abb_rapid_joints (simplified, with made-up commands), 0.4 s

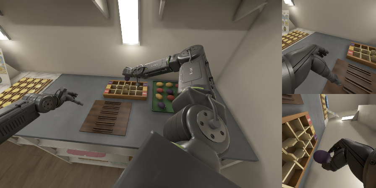R joints 109 77 -142 85 -24 -13 83, 577 -550 997, 48 -49 -73, 85 46 24, 20, tips 12 16 104, 12 60 105, 5 38 53, -9 36 47, -18 35 43. L joints 91 -2 -111 57 96 -25 63, 615 -185 1032, -19 -58 -80, -97 22 7, 81, tips 13 10 103, 18 -89 104, 3 -90 105, -11 -90 102, -24 -88 86. Torso joints 799. Base. Head -54 45. Camera 102 -69 1472, 41 -57 -71, -81 -59 0
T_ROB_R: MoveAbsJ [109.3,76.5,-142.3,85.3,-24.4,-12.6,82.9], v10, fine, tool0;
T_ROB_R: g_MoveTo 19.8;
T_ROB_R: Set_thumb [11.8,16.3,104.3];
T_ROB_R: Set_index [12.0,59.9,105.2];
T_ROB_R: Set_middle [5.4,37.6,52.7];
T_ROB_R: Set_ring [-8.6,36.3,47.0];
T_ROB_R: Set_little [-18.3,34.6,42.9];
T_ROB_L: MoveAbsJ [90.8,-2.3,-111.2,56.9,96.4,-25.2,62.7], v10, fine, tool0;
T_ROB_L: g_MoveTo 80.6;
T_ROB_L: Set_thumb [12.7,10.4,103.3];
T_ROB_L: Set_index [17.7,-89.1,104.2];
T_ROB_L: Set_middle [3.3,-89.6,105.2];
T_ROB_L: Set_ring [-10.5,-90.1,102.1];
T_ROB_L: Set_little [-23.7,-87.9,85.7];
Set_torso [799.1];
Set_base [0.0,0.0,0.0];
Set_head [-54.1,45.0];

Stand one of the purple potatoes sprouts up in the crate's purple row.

T_ROB_R: MoveAbsJ [84.9,57.1,-118.0,60.2,-41.8,-1.7,81.3], v300, fine, tool0;
T_ROB_R: g_MoveTo 5.2;
T_ROB_R: Set_thumb [13.2,35.3,99.4];
T_ROB_R: Set_index [14.9,41.0,100.1];
T_ROB_R: Set_middle [5.4,37.6,52.6];
T_ROB_R: Set_ring [-9.1,35.8,46.4];
T_ROB_R: Set_little [-17.6,33.8,43.6];
T_ROB_L: MoveAbsJ [91.1,-2.3,-111.4,57.2,96.3,-25.1,63.2], v10, fine, tool0;
Set_base [-0.2,-0.2,0.0];
